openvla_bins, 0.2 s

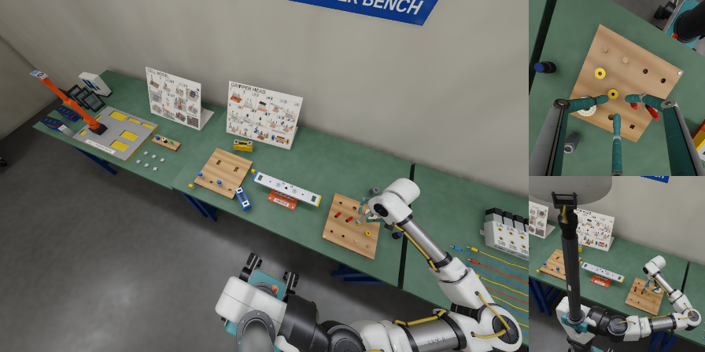R 443 191 889, 0 47 88, -89 -40 22, 37, tips 0 -25 200, 22 12 199, -22 13 200. Base. Camera 974, -1 -47 -88

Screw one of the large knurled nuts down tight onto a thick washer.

132 137 141 128 122 120 54 128 128 128 128 128 128 128 128 128 128 128 128
